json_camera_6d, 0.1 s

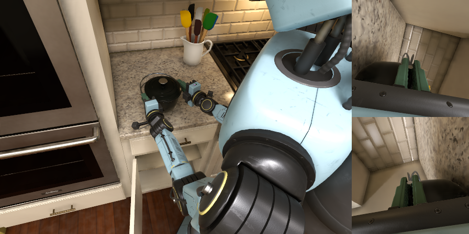R 16 -162 1015, -62 -57 54, -2 70 72, 10. L -140 -87 939, -41 -65 64, 2 -71 -70, 10. Camera 1678, 6 -65 -76
{"right": {"position": [0.016, -0.162, 1.015], "rotation": [0.783, -0.437, 0.443, -0.016, 0.698, 0.716], "gripper": 0.010}, "left": {"position": [-0.140, -0.087, 0.939], "rotation": [-0.910, 0.282, -0.303, 0.015, -0.709, -0.705], "gripper": 0.010}}

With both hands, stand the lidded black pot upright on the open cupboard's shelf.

{"right": {"position": [0.016, -0.162, 1.014], "rotation": [0.782, -0.438, 0.443, -0.013, 0.699, 0.715], "gripper": 0.000}, "left": {"position": [-0.139, -0.090, 0.938], "rotation": [-0.911, 0.281, -0.303, 0.016, -0.709, -0.705], "gripper": 0.000}}
